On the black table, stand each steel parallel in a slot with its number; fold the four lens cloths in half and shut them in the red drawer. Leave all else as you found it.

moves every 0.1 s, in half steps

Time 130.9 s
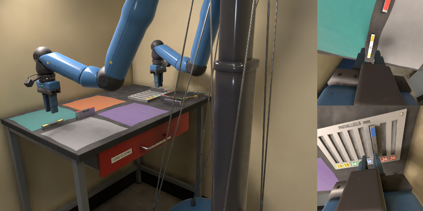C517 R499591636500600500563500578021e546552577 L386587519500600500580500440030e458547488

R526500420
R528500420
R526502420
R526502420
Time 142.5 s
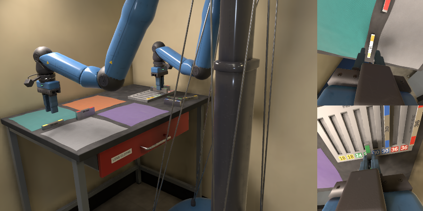C517 R499592627500600500563500578012e550555570 L386587519500600500580500440030e458547488

R435500540
R449502533
R466506520
R482510511
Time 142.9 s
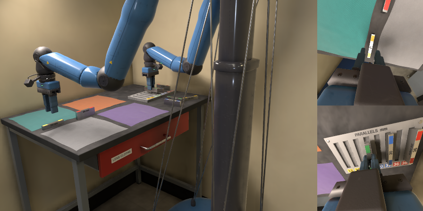C517 R487594635500600500563500578012e541551578 L386588519500600500580500440030e458547488

R495514505
R500512502
R500510500
R500510500
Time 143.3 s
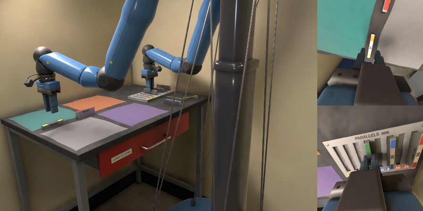C517 R486597635500600500563500578012e541551579 L386587519500600500580500440030e458547488

R500510498
R500508498
hold
hold
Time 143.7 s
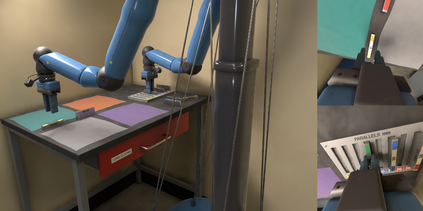C517 R486599635500600500563500578012e541551578 L386587519500600500580500440030e458547488

R502502500500500500510
R502502500500500500506
hold
hold
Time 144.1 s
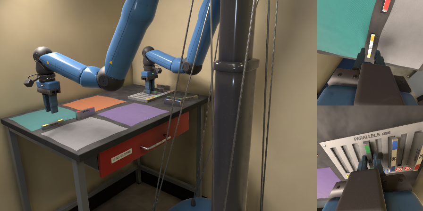C517 R486599635500600500563500578018e541551578 L386587519500600500580500440030e458547488

hold
hold
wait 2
R500486500
R500474498500500500509
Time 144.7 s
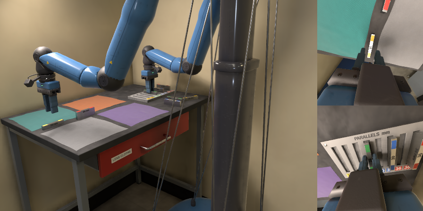C517 R486597635500600500563500578018e541551578 L386587519500600500580500440030e458547488

R504468493
R510472482
R521484463
R533494445500498500500
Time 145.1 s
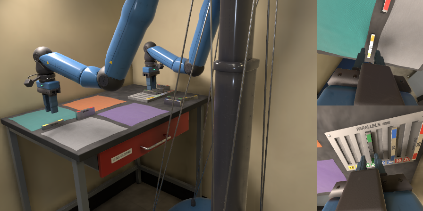C517 R489592629500600500563500578027e543552576 L386588519500600500580500440030e458547488

R539498434
R543502429498498500500
R543502429
R542500431500498500500
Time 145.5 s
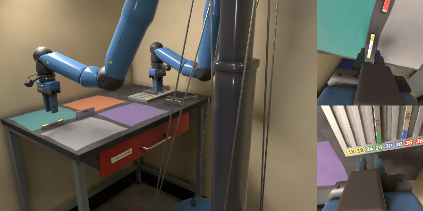C517 R499592613500600500561500579027e554556564 L386587519500600500580500440030e458547488

R542500431
R542502431498498500500
R542502431498498500500
R540500430500498500500
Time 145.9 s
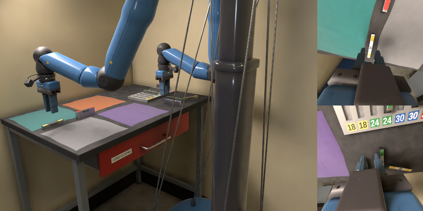C517 R508592598500600500560500580027e567557552 L386587519500600500580500440030e458547488

R540500432
R539502438498498500500
R530506453
R519512467
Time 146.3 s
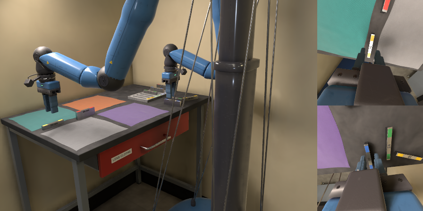C517 R515593586500600500559500580027e580555545 L386587519500600500580500440030e458547488

R510520482
R504526493
R502526498
R500522500
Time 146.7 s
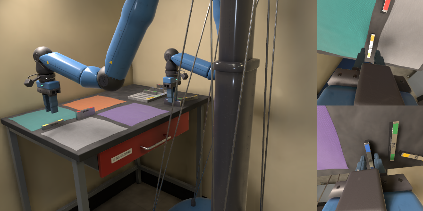C517 R516598584500600500559500581027e584554543 L386587519500600500580500440030e458547488

R500512500
hold
hold
R500500500500500500474
hold
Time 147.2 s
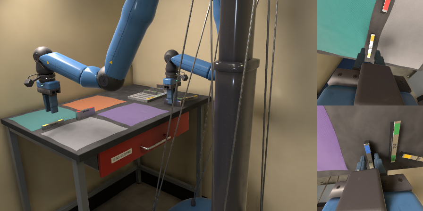C517 R516600584500600500559500581027e584554543 L386587519500600500580500440030e458547488

hold
R500498500
hold
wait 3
R500484500
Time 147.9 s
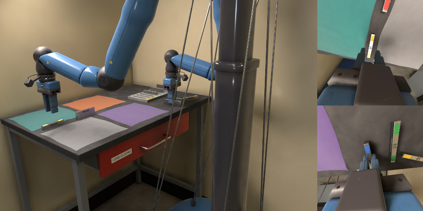C517 R516600584500600500559500581012e584554543 L386587519500600500580500440030e458547488

R500468502
R498460510
R500460520
R499472545
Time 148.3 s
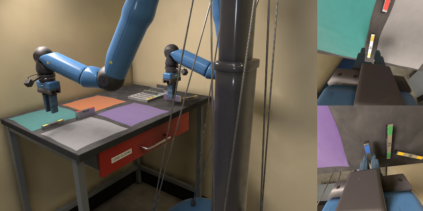C517 R516592586500600499559501581012e581554544 L386587519500600500580500440030e458547488

R496488571500502498500
R496496583500504498500
R496496585502504500500
R494496584502504500500
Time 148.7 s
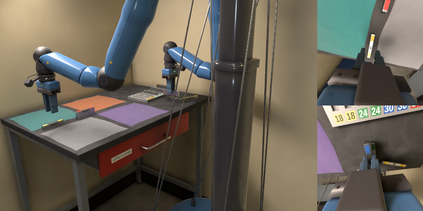C517 R515591604500600499561501579012e569556550 L386587519500600500580500440030e458547488

R490496584
R478498581502502500500
R466498579
R454500570
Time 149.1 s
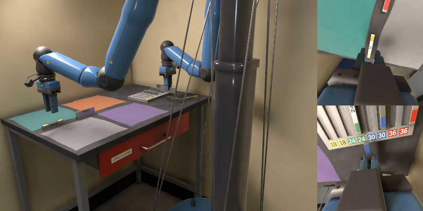C517 R511591622500600500562500578012e558556562 L386587519500600500580500440030e458547488

R444500564
R440500557
R439500553
R446500544500500500500
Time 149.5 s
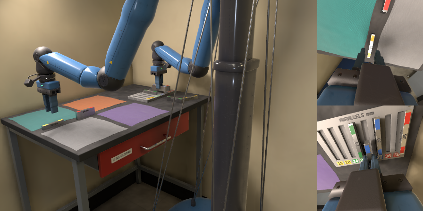C517 R498592635500600500562500578012e547553576 L386587519500600500580500440030e458547488

R457500534
R473506521
R488512510
R496514501
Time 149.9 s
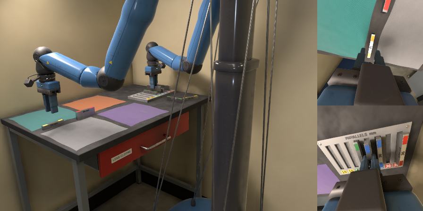C517 R491594641500600500562500578012e542550581 L386588519500600500580500440030e458547488

R500512500
R502510498
R500508500
R500508500
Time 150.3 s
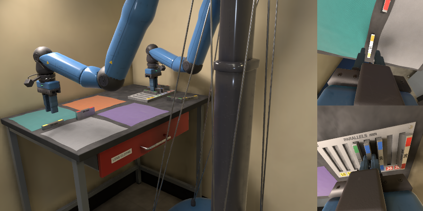C517 R491597641500600500562500578012e542550581 L386587519500600500580500440030e458547488

R500506500
R500504498
hold
hold
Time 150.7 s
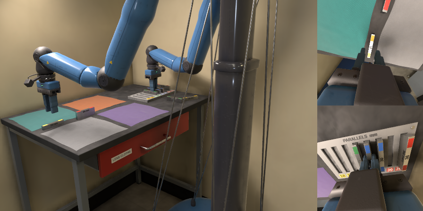C517 R491598641500600500562500578012e542550581 L386587519500600500580500440030e458547488

hold
R502500500500500500510
R502500500500500500506
hold
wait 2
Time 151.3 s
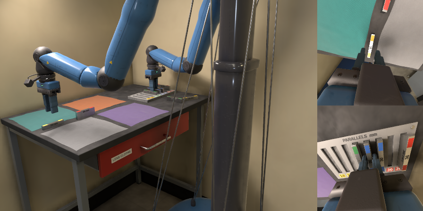C517 R491598641500600500562500578018e542550581 L386587519500600500580500440030e458547488

hold
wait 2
R500486500
R500472498500500500506
R506470489
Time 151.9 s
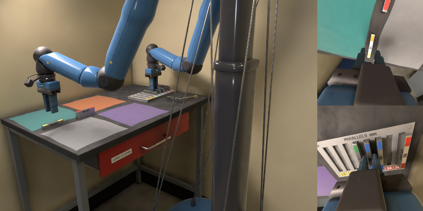C517 R491595641500600500562500578018e542550581 L386587519500600500580500440030e458547488

R517476477
R530486459
R541496445
R547500436
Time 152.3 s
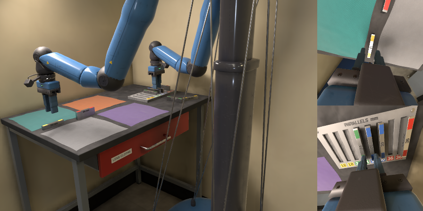C517 R497592632500600500562500578024e548553574 L386588519500600500580500440030e458547488

R550500432
R550500432
R550502434
R550502434
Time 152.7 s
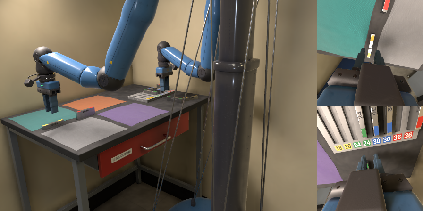C517 R508592617500600500562500578024e559557560 L386587519500600500580500440030e458547488

R548502434
R544502441
R536504450
R525512466
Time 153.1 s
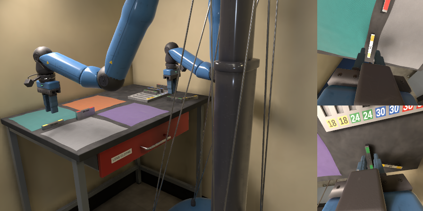C517 R518592604500600500562500578024e571556548 L386587519500600500580500440030e458547488

R514520480
R505526493
R500528498
R500526500
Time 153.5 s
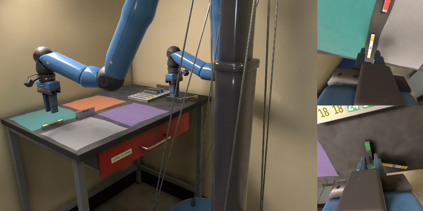C517 R520598602500600500562500578024e574556545 L386587519500600500580500440030e458547488

R502522500
R500512500
hold
hold
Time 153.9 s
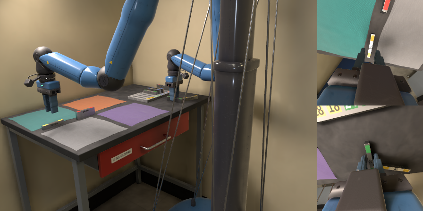C517 R520601602500600500562500578024e574556544 L386587519500600500580500440030e458547488

hold
R500498500500500500476
hold
hold
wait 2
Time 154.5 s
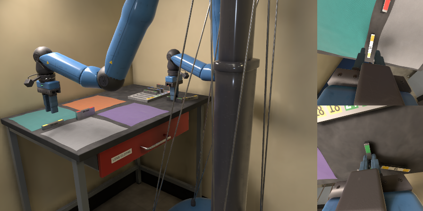C517 R520601602500600500562500578012e574556545 L386587519500600500580500440030e458547488

hold
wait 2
R500486500
R498472502
R486468509
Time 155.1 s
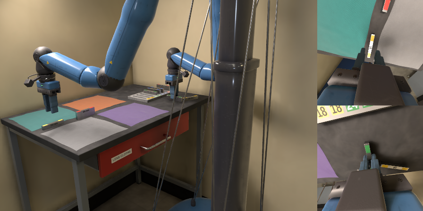C517 R520598602500600500562500578012e573556545 L386587519500600500580500440030e458547488

R472470519
R455480532
R441492543
R431496548
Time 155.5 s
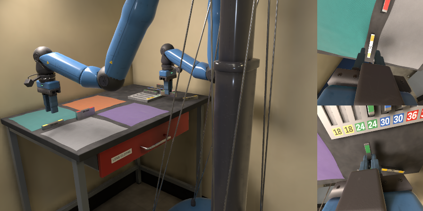C517 R510594609500600500562500578012e564557555 L386587519500600500580500440030e458547488

R431496548
R431494548
R433494548
R434494546
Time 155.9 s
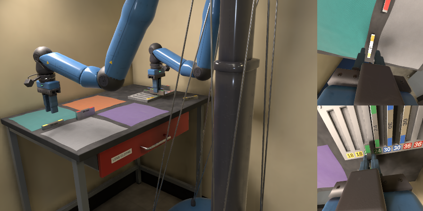C517 R495594620501600499562500578012e551555567 L386587519500600500580500440030e458547488

R436496545
R448496539
R460498529
R477504516
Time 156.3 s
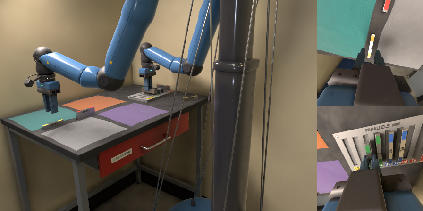C517 R483593628500600499562500578012e541551576 L386588519500600500580500440030e458547488

R491510506
R498512502
R500512500
R500510500
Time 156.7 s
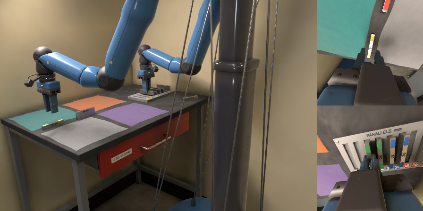C517 R481596629500600500562500578012e540551577 L386587519500600500580500440030e458547488

R500510500
R500508500
R500506498
R500502500
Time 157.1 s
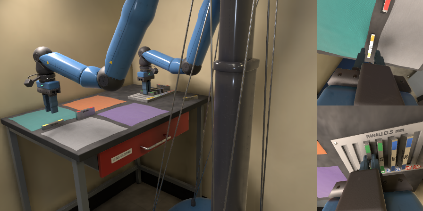C517 R481599629500600500562500578012e540551576 L386587519500600500580500440030e458547488

R500500500
hold
hold
R502500500500500500510
R502500500500500500506
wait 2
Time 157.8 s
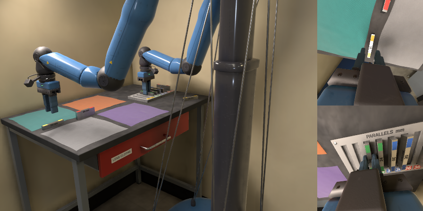C517 R481599629500600500562500578019e540551576 L386587519500600500580500440030e458547488

hold
hold
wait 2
R500486498
R500474498500500500509
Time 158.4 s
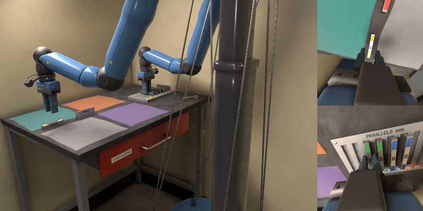C517 R481598629500600500562500578018e540551576 L386587519500600500580500440030e458547488

R509474496500496500500
R520480494500488500500
R537488489500480498500
R548496483500474498500
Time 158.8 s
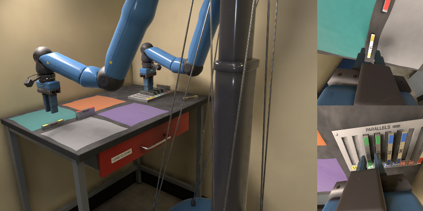C517 R486593628500600500555500583027e543552575 L386588519500600500580500440030e458547488

R555500480500470498500
R557500481500468498500
R557502481498468498500
R554502482499468496500
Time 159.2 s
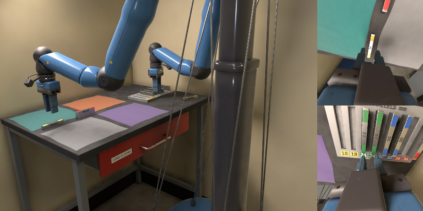C517 R498593623501600500534499594027e551555568 L386587519500600500580500440030e458547488

R554500482501468496500
R557500481500468498500
R557502481498468498500
R557502481498470498500
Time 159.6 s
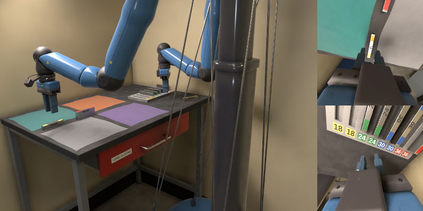C517 R511594619503600501509499600027e559557560 L386587519500600500580500440030e458547488

R555500480500470498500
R554500482500468498500
R554500482501468496500
R555500480501468496500
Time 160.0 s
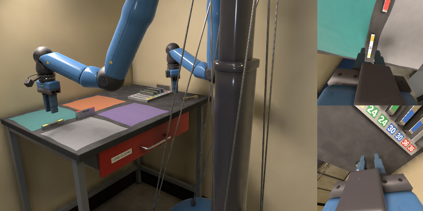C517 R523594615504600502484499599027e566557552 L386587519500600500580500440030e458547488

R557502481500468498500
R556502483498468498500
R553500482498470498500
R548500483500472498500
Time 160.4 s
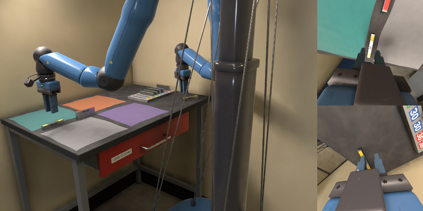C517 R535594610505600502461500592027e571555542 L386587519500600500580500440030e458547488

R539504487500478498500
R526510491500484498500
R515518495500492498500
R507526497500498498500
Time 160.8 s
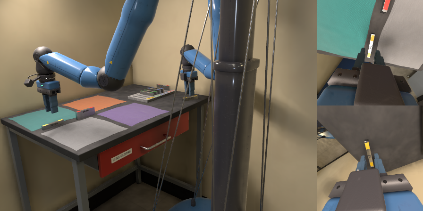C517 R542596608506600503449500586027e573554536 L386587519500600500580500440030e458547488

R502526500
R500522500
R500512500
hold
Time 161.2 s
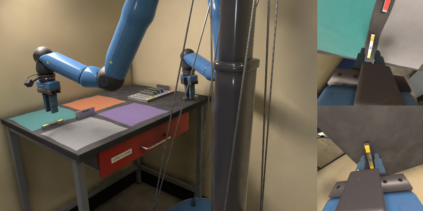C517 R542601608506600504449500586027e574554535 L386587519500600500580500440030e458547488

hold
R500500500500500500474
hold
hold
hold
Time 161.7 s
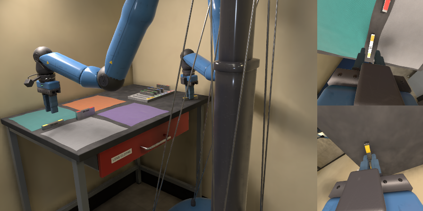C517 R542601608506600504449500586012e574554535 L386587519500600500580500440030e458547488

hold
hold
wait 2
R500484500
R498472500
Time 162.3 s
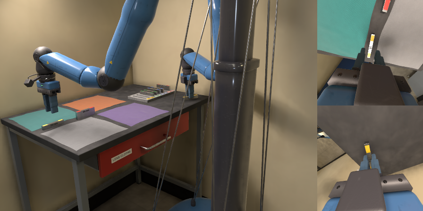C517 R542599608506600504449500586011e574554536 L386587519500600500580500440030e458547488

R490472500500506500500
R480476500500516500500
R467484500500524502500
R459492500500530502500
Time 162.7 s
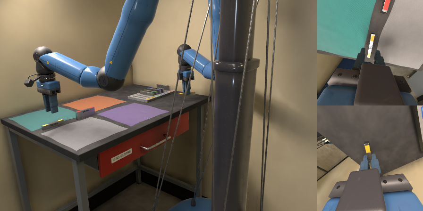C517 R536595608506600503462500592011e573555539 L386587519500600500580500440030e458547488

R457498500500532502500
R455498501500532502500
R455498501500532502500
R455498499500532502500
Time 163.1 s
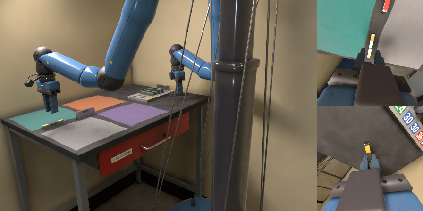C517 R526595609506600501486499599011e571556546 L386587519500600500580500440030e458547488

R455496499500532502500
R457496500500532502500
R455498501500532502500
R455498499500532502500
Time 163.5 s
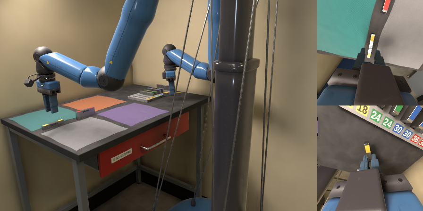C517 R516595609505600500512500599011e567557552 L386587519500600500580500440030e458547488

R457496500500532502500
R457498502500530502500
R456498504500530502500
R456496506500532502500
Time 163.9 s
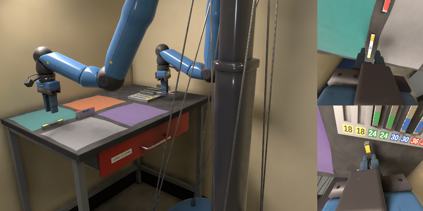C517 R506594609504600498535500594011e562557557 L386587519500600500580500440030e458547488

R451496509500530500500
R446496514500528500500
R438496524500522500500
R430496533498516498500
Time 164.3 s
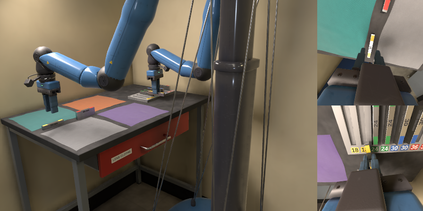C517 R493594614504600497553500585011e553556564 L386587519500600500580500440030e458547488

R428496537498514498500
R431496539500514500500
R440496535500512500500
R456496526498510500500
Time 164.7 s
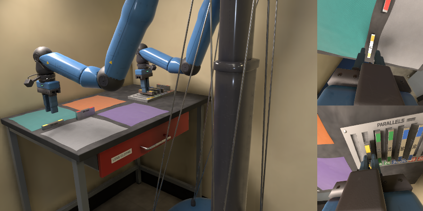C517 R479594622506600496561500579011e539551575 L386588519500600500580500440030e458547488

R473504515500506500500
R486510507
R496512501
R500512500
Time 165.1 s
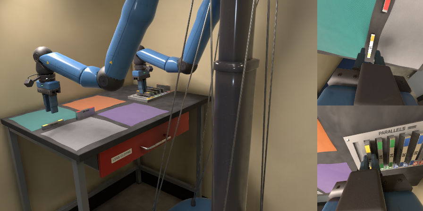C517 R476596623505600496563500578011e535549577 L386587519500600500580500440030e458547488

R502512500
R502510500
R500508500
R500508500
